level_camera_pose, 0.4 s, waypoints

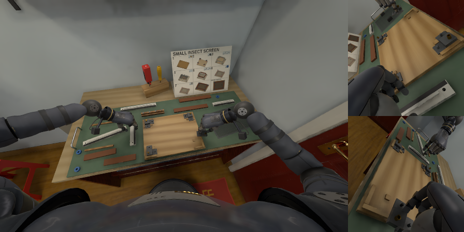R 164 560 293, -8 99 9, -100 -8 -1, 14, tips 15 26 124, 15 66 125, 7 45 63, -10 43 56, -22 41 51. L -243 580 315, 0 100 0, -98 0 -19, 21, tips 15 -22 124, 15 -72 125, 6 -43 74, -10 -40 66, -22 -39 59. Base. Head 0 55. Camera 1456, 0 82 57, 100 0 0
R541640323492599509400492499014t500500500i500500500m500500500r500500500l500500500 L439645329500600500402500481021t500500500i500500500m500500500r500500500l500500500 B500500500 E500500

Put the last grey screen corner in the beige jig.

R534644314488599508402490482000t501511497i502490498l500500501 Lt500499500i500501500l501499500
